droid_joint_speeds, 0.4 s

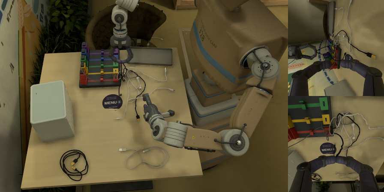R joints 119 14 -111 79 -63 27 3, 486 -104 170, 10 24 -97, -93 36 0, 0, tips 0 -7 131, 0 7 132. L joints 66 41 -54 81 -67 31 36, 452 121 146, -2 -91 -42, 5 42 -91, 17, tips 0 18 130, 0 -17 131. Torso joints 398. Base. Camera 685 729 1124, -20 -53 -82, -94 34 1

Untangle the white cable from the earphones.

[-0.16, 0.37, 0.00, 0.49, 0.10, -0.33, 0.05, 1.00, 0.000, 0.000, 0.000, 0.000, 0.000, 0.000, 0.00, 0.00, 0.00, 0.00, 0.00, 0.00, 0.00, 0.86, 0.000, 0.000, 0.000, 0.000, 0.000, 0.000, 0.000, 0.000, 0.000, 0.000]
